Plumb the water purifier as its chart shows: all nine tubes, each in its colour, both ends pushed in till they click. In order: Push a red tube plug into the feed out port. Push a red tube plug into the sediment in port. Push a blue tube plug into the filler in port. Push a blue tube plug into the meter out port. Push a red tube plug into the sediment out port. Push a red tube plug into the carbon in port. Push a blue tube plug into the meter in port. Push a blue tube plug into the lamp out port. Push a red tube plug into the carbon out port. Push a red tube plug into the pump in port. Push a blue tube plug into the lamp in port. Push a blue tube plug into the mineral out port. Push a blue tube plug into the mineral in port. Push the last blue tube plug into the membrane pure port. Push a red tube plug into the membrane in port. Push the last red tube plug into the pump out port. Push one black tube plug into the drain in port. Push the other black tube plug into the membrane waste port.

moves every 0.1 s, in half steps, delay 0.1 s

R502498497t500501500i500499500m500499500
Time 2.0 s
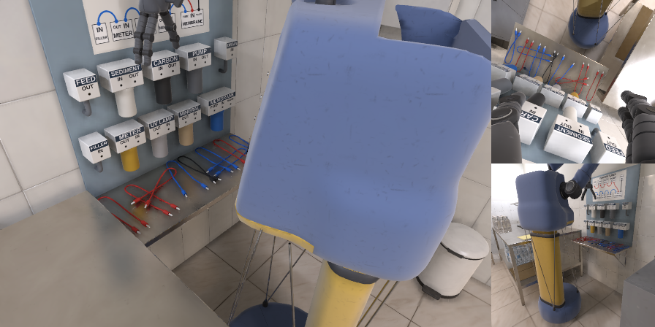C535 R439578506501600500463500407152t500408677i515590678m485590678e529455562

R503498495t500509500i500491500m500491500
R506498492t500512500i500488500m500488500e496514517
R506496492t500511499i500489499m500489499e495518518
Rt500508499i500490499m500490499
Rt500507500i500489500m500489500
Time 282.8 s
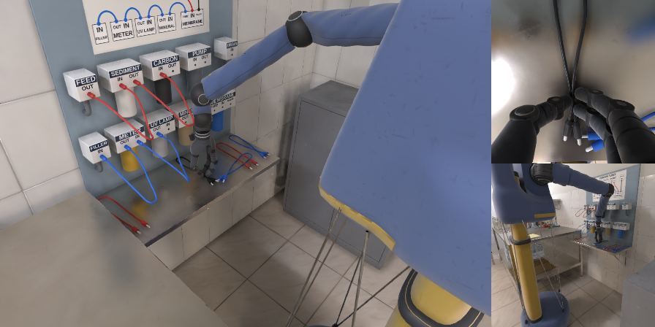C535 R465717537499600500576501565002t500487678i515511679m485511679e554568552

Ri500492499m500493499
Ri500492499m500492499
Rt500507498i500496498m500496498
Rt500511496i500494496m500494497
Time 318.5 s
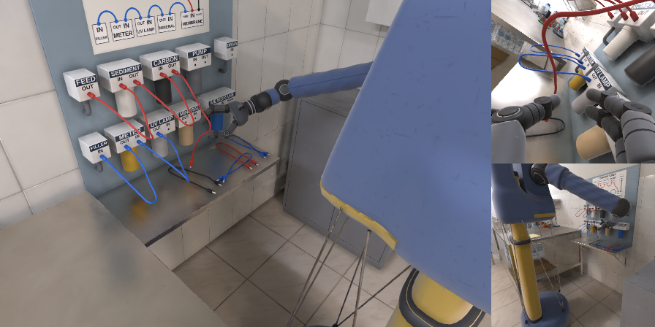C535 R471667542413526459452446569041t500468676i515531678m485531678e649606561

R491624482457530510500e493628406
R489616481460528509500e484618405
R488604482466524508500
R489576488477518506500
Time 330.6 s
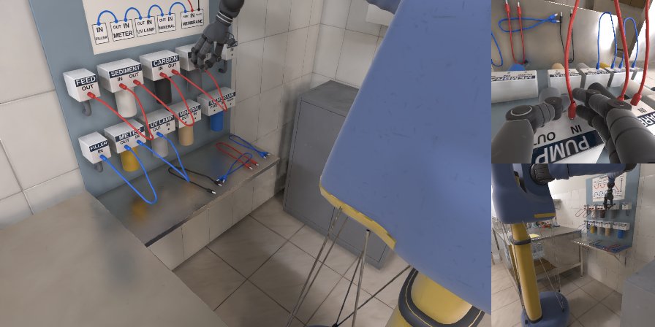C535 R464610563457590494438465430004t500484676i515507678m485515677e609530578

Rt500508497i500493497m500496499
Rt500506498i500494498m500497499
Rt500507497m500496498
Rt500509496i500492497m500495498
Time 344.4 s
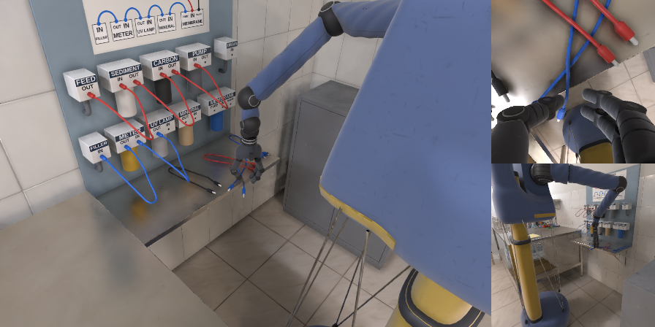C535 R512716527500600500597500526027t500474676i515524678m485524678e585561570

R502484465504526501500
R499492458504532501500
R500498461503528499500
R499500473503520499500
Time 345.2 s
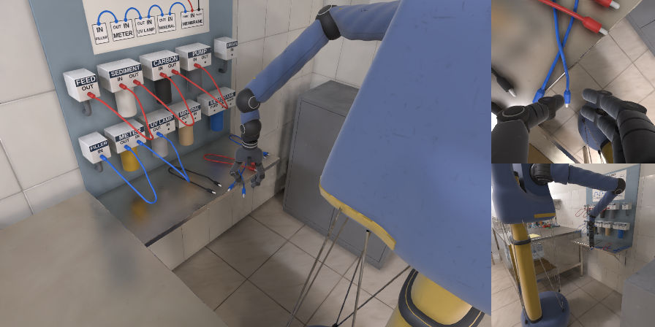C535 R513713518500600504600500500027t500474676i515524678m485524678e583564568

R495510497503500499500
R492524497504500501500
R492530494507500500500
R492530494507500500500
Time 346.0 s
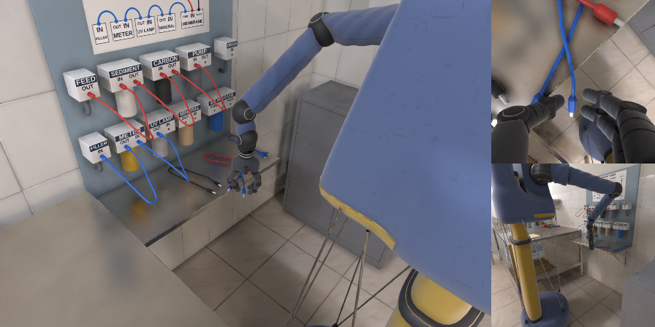C535 R510723517500600509600500500027t500474676i515524678m485524678e576570564

hold
R501498498t500504500i500496500m500496500
hold
Rt500504500i500496500m500496500
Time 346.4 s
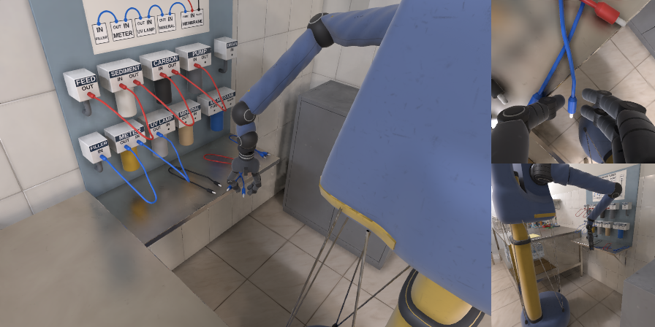C535 R510723517500599510600500501024t500476676i515523678m485523678e576570564

Rt500504500i500495500m500496500
Rt500504500m500496500
Rt500504500i500495500m500496500
Rt500504500i500495500m500496500
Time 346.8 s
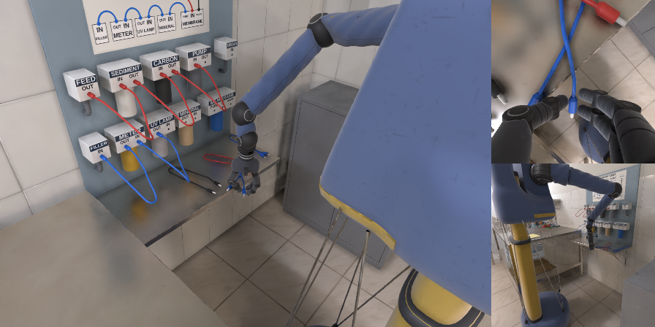C535 R510723517500599510600500501013t500482676i515517678m485517678e576570564

Rt500501500i500495500m500495500
Rt500499500i500495500m500501500
Ri500495500m500501500
Rt500505498i500499499m500497499
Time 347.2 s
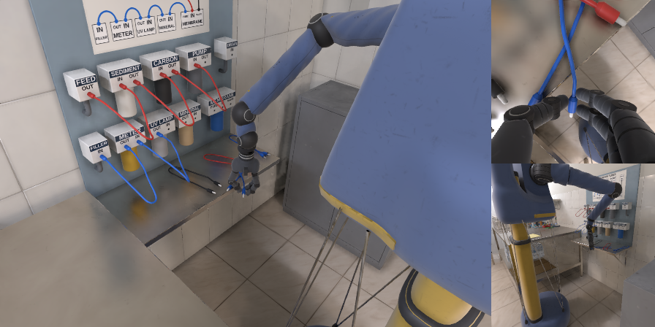C535 R510723517500599510600500501011t500481677i515513678m485516678e576570564

Rt500509497i500496498m500493498
Rt500508498i500497498m500494498
Rt500507498i500496498m500494498
Rt500508497i500495498
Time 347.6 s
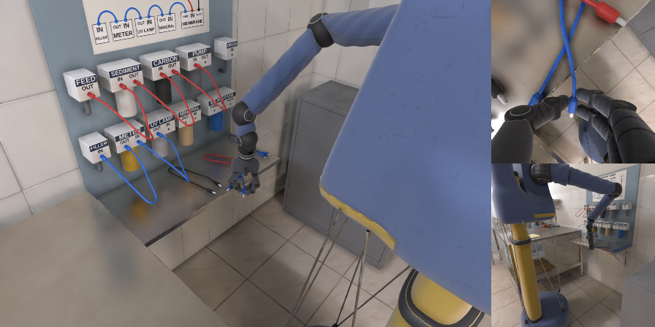C535 R510723517500599510600500501009t500483676i515513678m485515678e576570564

hold
hold
hold
R500490500496502499500t500510496i500493497m500492497
R501478503490502500500t500511496m500491497
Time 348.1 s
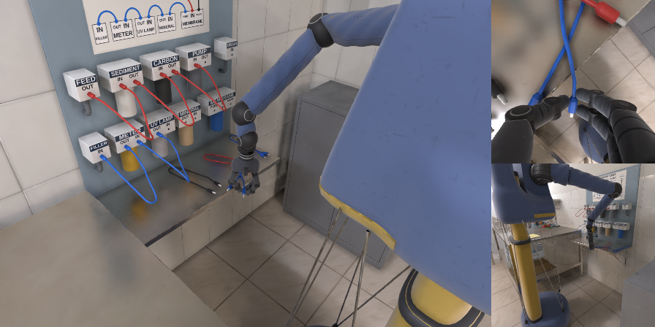C535 R510723517500599510600500501008t500483676i515513678m485515678e576570564

R502462508480504501500i500492497m500490497
R501450513472506503500t500512495i500491496m500490496
R499436519464508503500t500513495m500489496
R499428523462510503500t500514494i500489496m500488496
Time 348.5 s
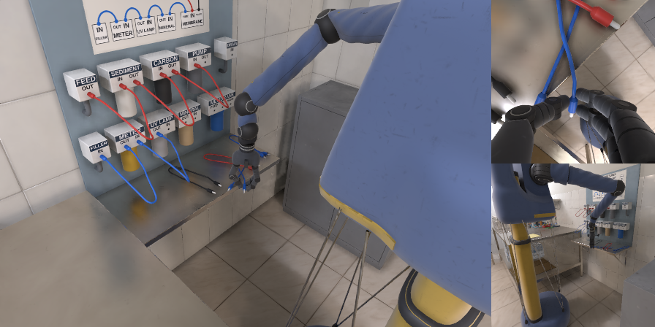C535 R510715519499600495600501497007t500484676i515512678m485515678e589565570

R495426525461514505500t500515493m500488495
R494426530462518506500
R492426533467520506500e573480520
R492428533468520508500
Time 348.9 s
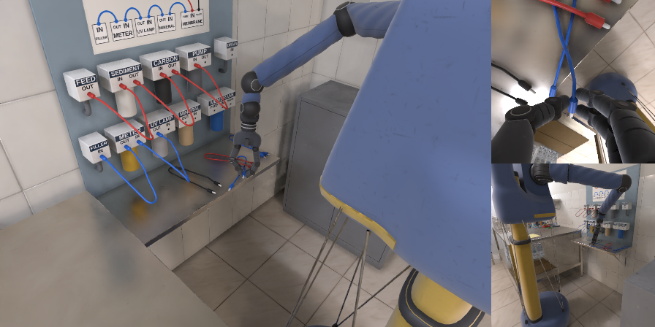C535 R509702523495596472599502488007t500484676i515512678m485515678e602562575

R489428527468522508500
R494430523468524508500
R493428514469526510500
R493428507471528511500
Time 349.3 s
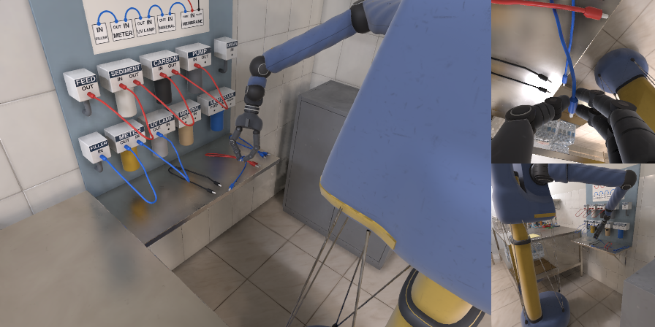C535 R507686530482586452595502469007t500484676i515512678m485515678e621559578

R492434497473528511500
R494444491478526512500
R496458492484520509500
R497472493489512505500
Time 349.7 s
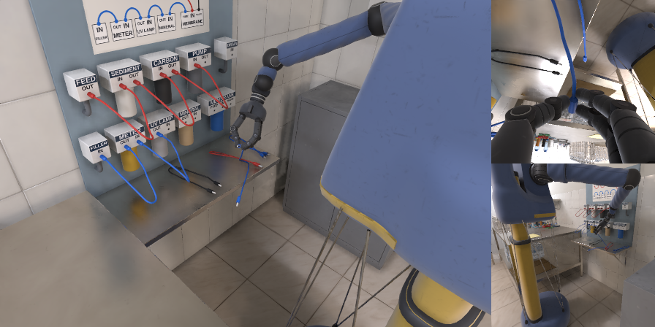C535 R505674530468576444588503453007t500484676i515512678m485515678e633561578

R497486493493506503500
hold
hold
hold
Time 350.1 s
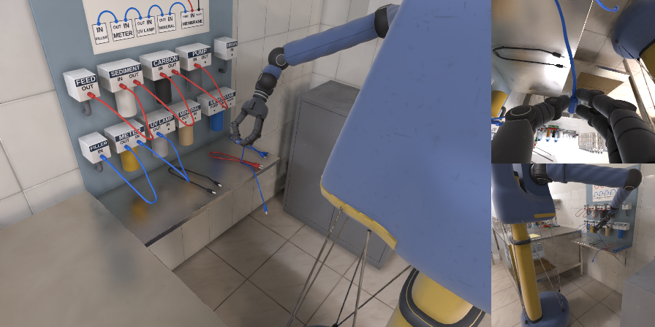C535 R505671529463572442585502448007t500484676i515512678m485515678e638563578

hold
hold
hold
hold
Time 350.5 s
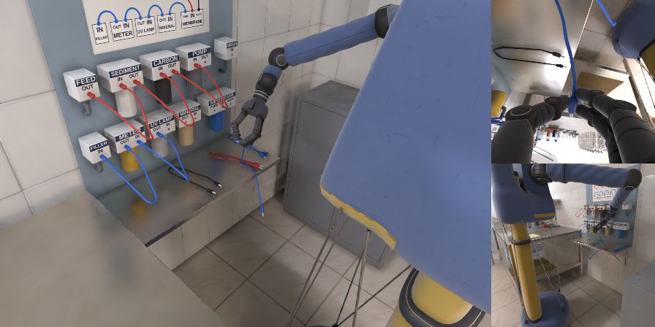C535 R505671529463572442585502448007t500484676i515512678m485515678e638563578

hold
hold
hold
hold
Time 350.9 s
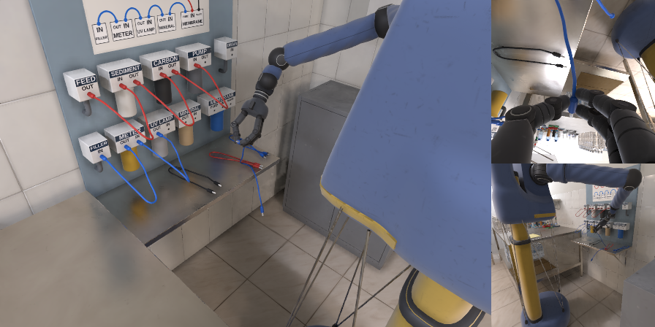C535 R505671529463572442585502448007t500484676i515512678m485515678e638563578

hold
hold
hold
hold
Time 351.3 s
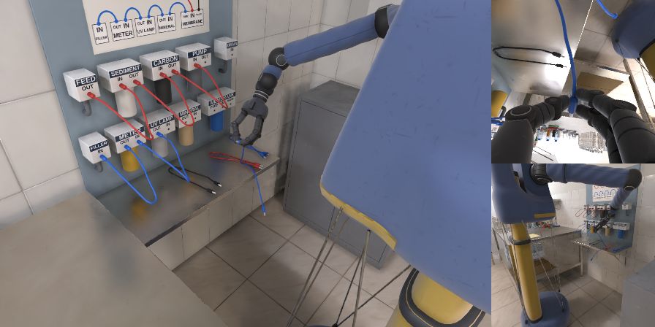C535 R505671529463572442585502448007t500484676i515512678m485515678e638563578

hold
hold
hold
hold
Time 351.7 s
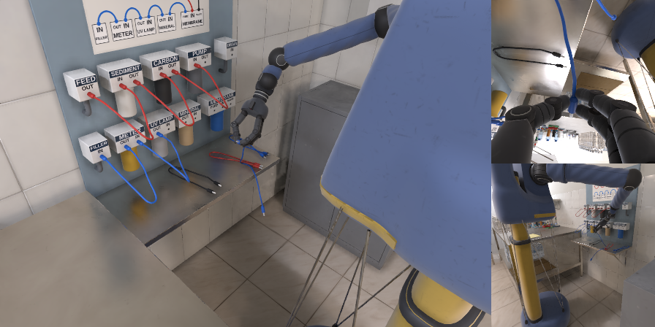C535 R505671529463572442585502448007t500484676i515512678m485515678e638563578

hold
hold
hold
hold
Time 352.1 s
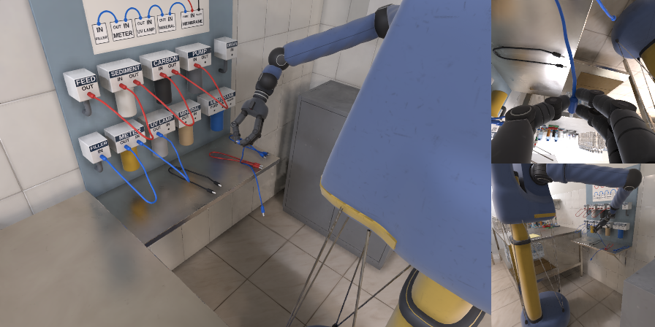C535 R505671529463572442585502448007t500484676i515512678m485515678e638563578

R497496483495506497500e500500500
R494496467489514495500
R487494441479526488500
R483492418468536483500
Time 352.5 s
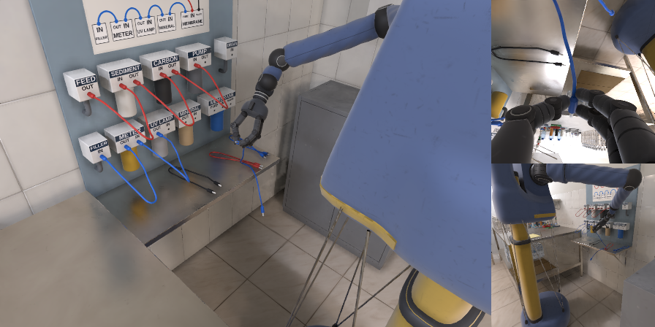C535 R504671525461570441582497442007t500484676i515512678m485515678e639566577

R479494399457546478500
R478496393452554478500
R477500398449556475500
R473502414450554478500e532576471
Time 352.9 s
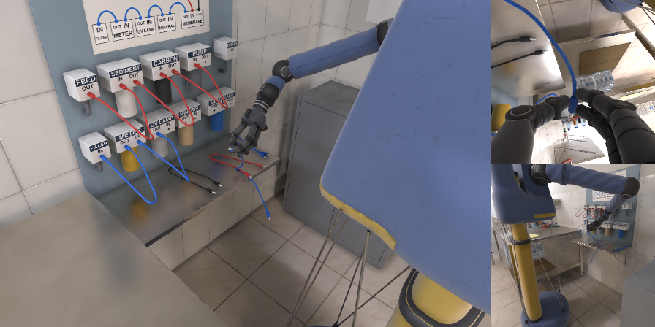C535 R500670507452560436559469426007t500484676i515512678m485515678e643577574

R462504445454550479500
R447504479460544480500
R428500517466538482500
R414498548472534484500
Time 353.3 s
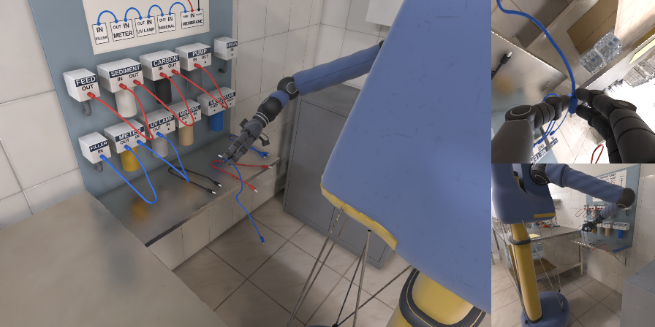C535 R490670496438548439521434427007t500484676i515512678m485515678e644593568

R407496570478530483500
R401496578481528482500e439512497
R400496580481528482500e433506499
R400494580482530483500e430506496
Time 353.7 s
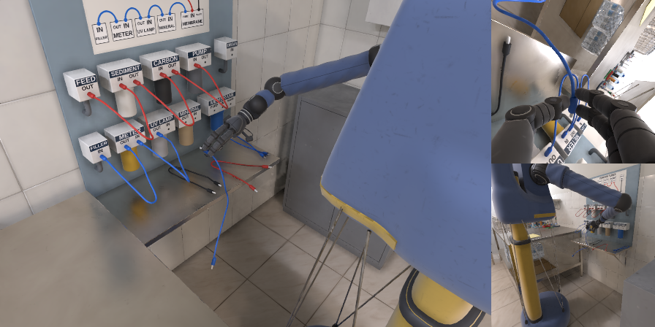C535 R470670511432547444497422438007t500484676i515512678m485515678e631596567

R405492576486528481500
R409488571493526478500
R422488558500522476500
R437484544504520476500
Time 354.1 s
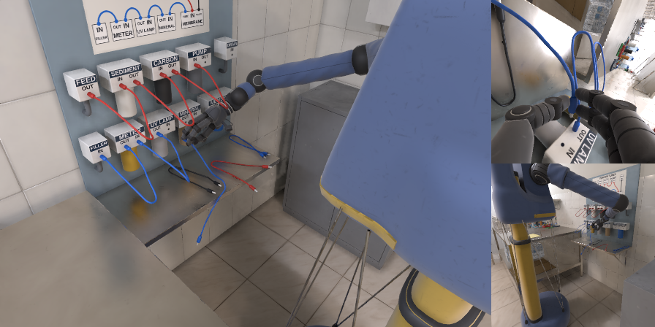C535 R450669527429552453474418448007t500484676i515512678m485515678e615595567

R457486529508514481500
R474490516508508488500
R488494507504504493500
hold
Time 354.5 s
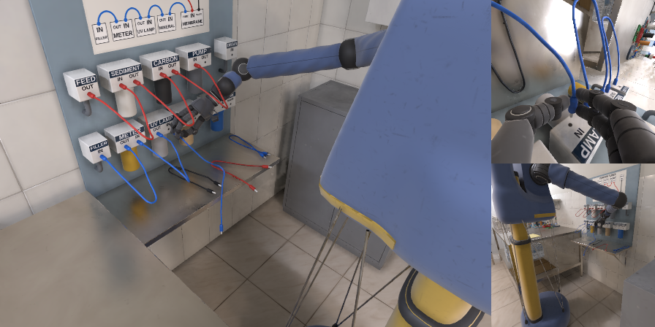C535 R442668533432561460462423448007t500484676i515512678m485515678e608591567

hold
hold
hold
hold
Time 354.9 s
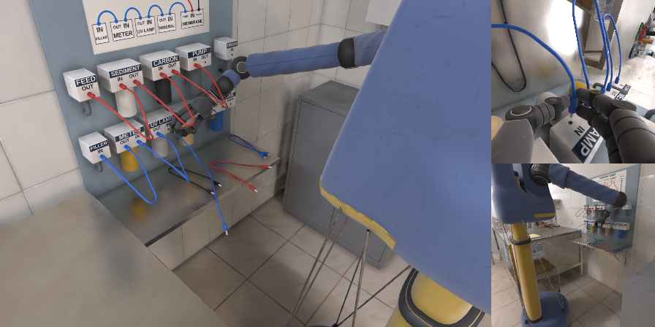C535 R442668534432562461460424448007t500484676i515512678m485515678e607591567

hold
hold
hold
hold
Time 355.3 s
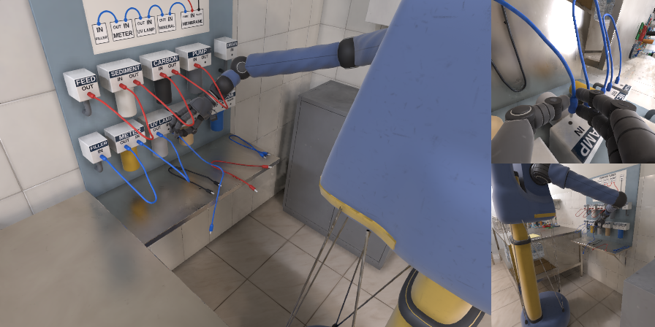C535 R442668534432562461460424448007t500484676i515512678m485515678e607591567

hold
hold
hold
hold
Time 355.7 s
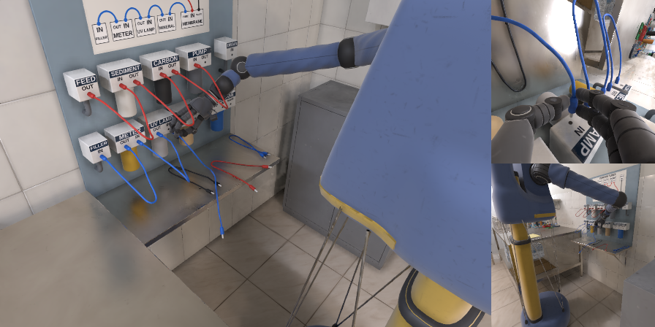C535 R442668534432562461460424448007t500484676i515512678m485515678e607591567

hold
hold
hold
hold
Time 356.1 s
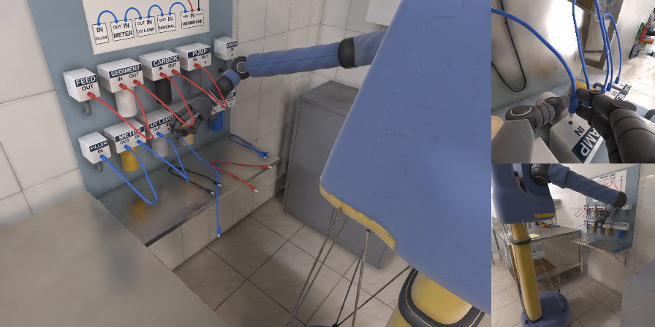C535 R442668534432562461460424448007t500484676i515512678m485515678e607591567

hold
hold
hold
hold
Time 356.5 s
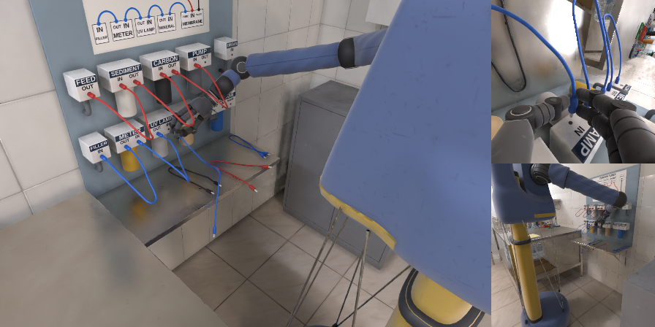C535 R442668534432562461460424448007t500484676i515512678m485515678e607591567

hold
hold
hold
hold
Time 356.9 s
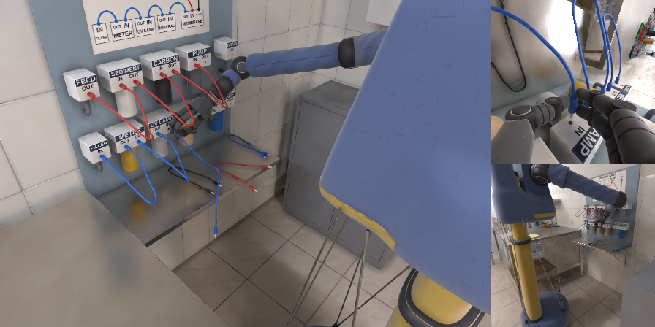C535 R442668534432562461460424448007t500484676i515512678m485515678e607591567

hold
hold
hold
hold
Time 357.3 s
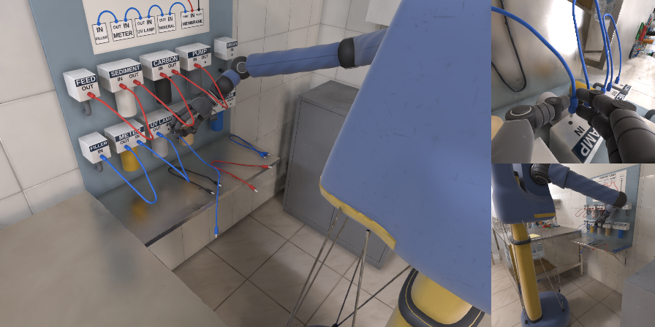C535 R442668534432562461460424448007t500484676i515512678m485515678e607591567

hold
R496498499
R492498504
R489496505
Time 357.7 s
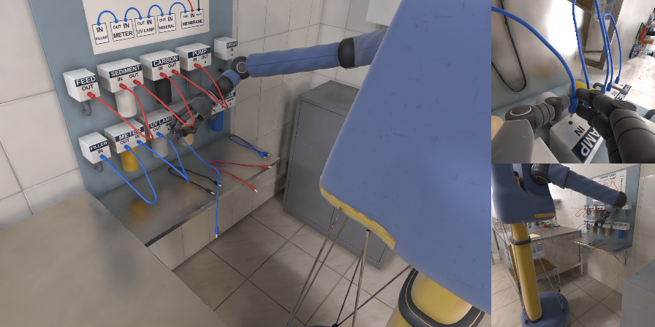C535 R441668534432562461460424448007t500484676i515512678m485515678e606591567

R489496505501498498500
R492496504e483490500
R495496504e487492501
R495496504e493496500
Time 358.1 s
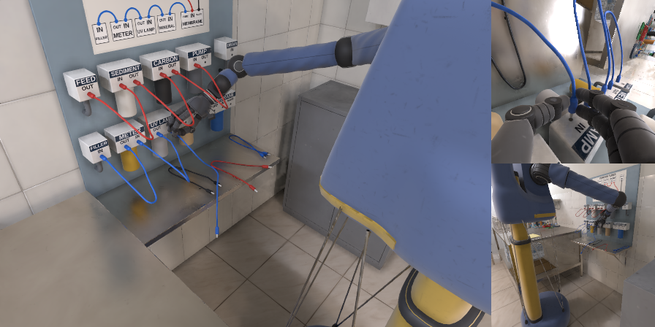C535 R439668536433563460460425448007t500484676i515512678m485515678e604589567

R493498503
R492498504
R492498504
R493498503
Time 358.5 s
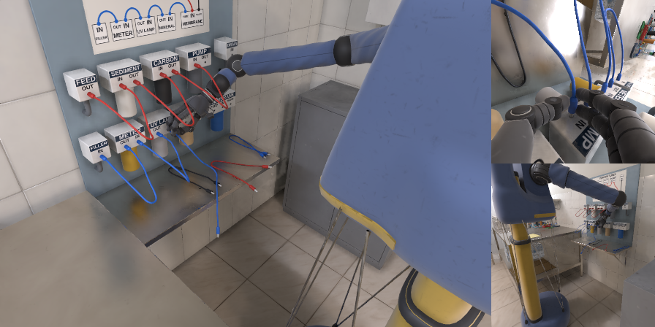C535 R438668537433563460460425448007t500484676i515513678m485515678e602589567

hold
hold
hold
hold
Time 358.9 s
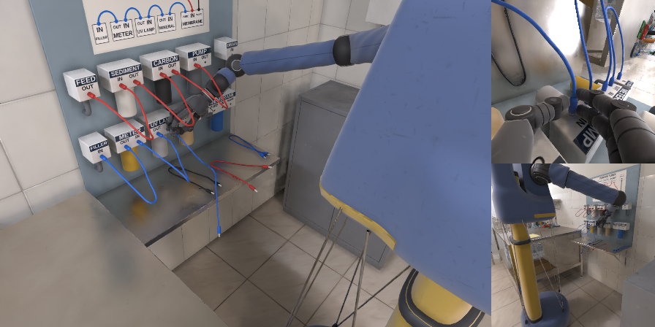C535 R438668538433563460460425448007t500484676i515513678m485515678e602588567

hold
hold
hold
hold
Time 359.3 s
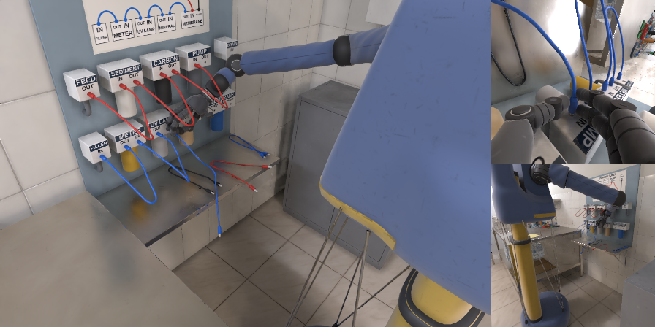C535 R437668538433563461460425448007t500484676i515513678m485515678e602588567

hold
R496498499t500514494i500489495
Rt500509496i500494497m500492497
Rt500500499i500503499m500501499
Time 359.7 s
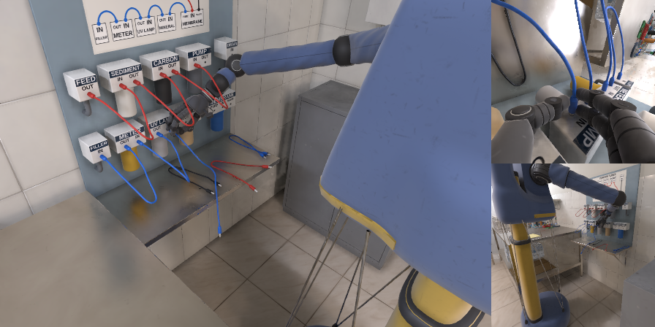C535 R437668538433563461460425448007t500484676i515513678m485515678e602588567

Rt500493500i500509500m500506500
Rt500492501i500509501m500507501
Rt500492501i500508501m500506501
Rt500497500i500503500m500503500
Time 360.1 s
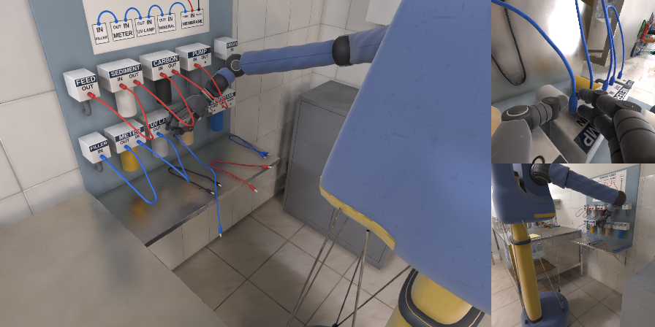C535 R437668538433563461460425448018t500479676i515519678m485520678e601588567

hold
R503498495t500501500
R508500488499504502500
R514502483499506504500
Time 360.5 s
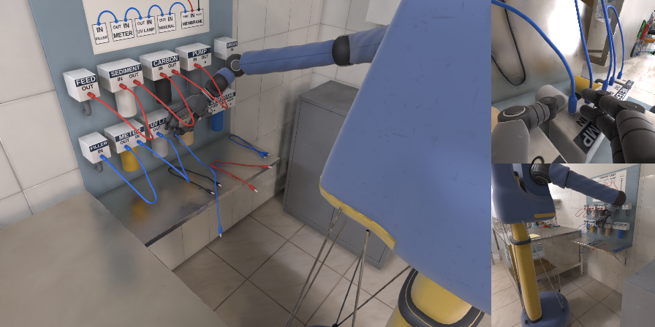C535 R437668538433563461460425448024t500476676i515522678m485522678e603589567

R512502486
R504496493501502503500
hold
Rt500504500i500496500m500496500
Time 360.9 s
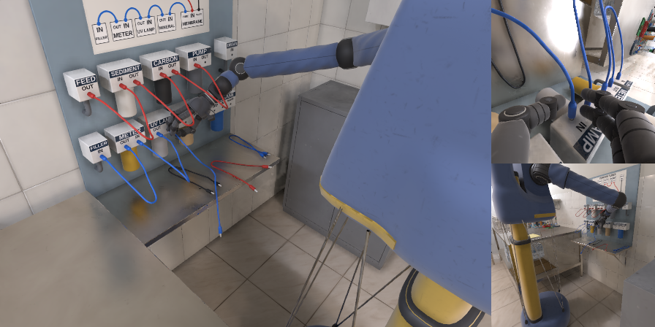C535 R439668536431561462460424449024t500476676i515522678m485522678e606591567

Rt500505500
R499498497i500496500m500496500
Rt500505500i500495500m500496500
Rt500505500m500496500
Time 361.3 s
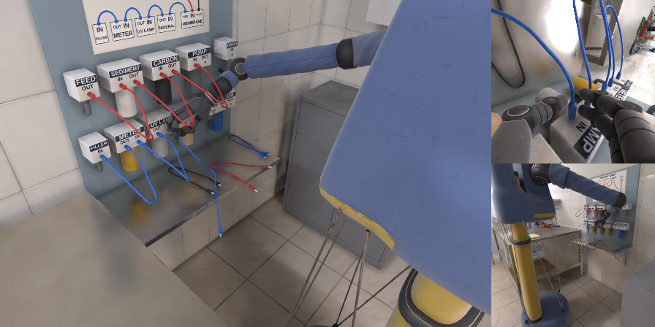C535 R439668536430561462460424449016t500481676i515519678m485519678e606591567

Rt500505500i500495500m500496500
Rt500499500i500495500m500501500
Ri500495500
Ri500495500
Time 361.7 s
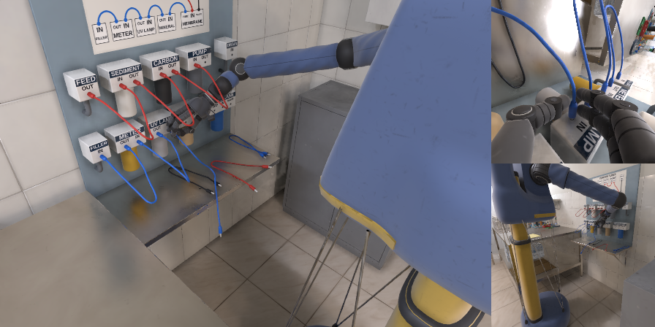C535 R439668536430561462460424449009t500484677i515513678m485517678e606591567

Ri500495500
Ri500495500
Ri500494500
Rt500501500i500493499
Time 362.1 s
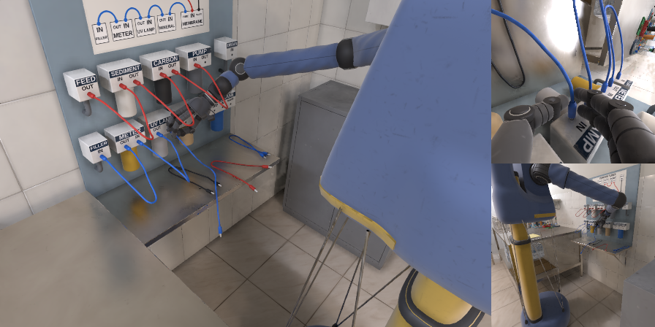C535 R439668536430561462460424449010t500482677i515510679m485518678e606591567

Rt500504499i500496498m500498499
Rt500510496i500492496m500493498
Rt500516494i500488494m500489496
Rt500516493i500487494m500489496
